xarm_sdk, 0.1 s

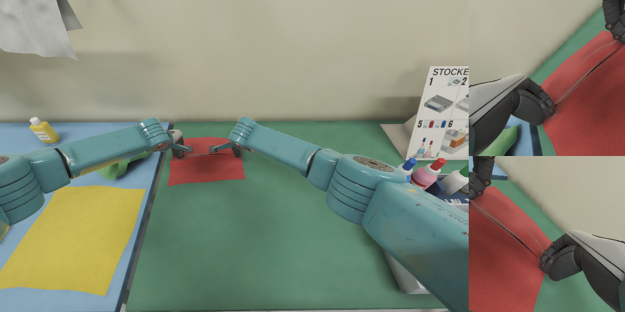R 632 -11 15, 1 0 -100, 100 2 1, 0, tips 17 45 121, 22 58 124, 5 56 123. L 630 190 14, 1 0 -100, -100 -3 -1, 0, tips 17 -43 121, 21 -57 124, 5 -57 123. Base. Head 0 49. Camera 133 0 576, 66 0 -75, 0 -100 0
right.set_servo_cartesian([632.0, -10.8, 14.9, 179.6, 0.0, 91.3])
right.set_gripper_position(0)
right.move_thumb(16.6, 44.8, 120.6)
right.move_index(21.6, 57.6, 124.2)
right.move_middle(4.5, 56.3, 123.1)
left.set_servo_cartesian([630.0, 190.4, 13.9, -179.5, -0.1, -88.4])
left.set_gripper_position(0)
left.move_thumb(16.7, -43.3, 121.1)
left.move_index(20.9, -57.4, 124.1)
left.move_middle(4.6, -56.8, 123.4)
base.move(0.0, 0.0, 0.0)
head.move(0.0, 48.8)

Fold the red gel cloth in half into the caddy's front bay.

right.set_servo_cartesian([630.7, -11.1, 9.9, 179.9, 0.1, 91.3])
right.move_thumb(19.0, 65.7, 110.3)
right.move_index(20.1, 39.0, 116.7)
right.move_middle(4.6, 49.4, 120.9)
left.set_servo_cartesian([628.1, 190.7, 9.4, -180.0, 0.1, -88.5])
left.move_thumb(18.8, -65.5, 109.8)
left.move_index(19.9, -38.5, 116.0)
left.move_middle(4.5, -48.7, 120.3)
head.move(-0.2, 48.7)
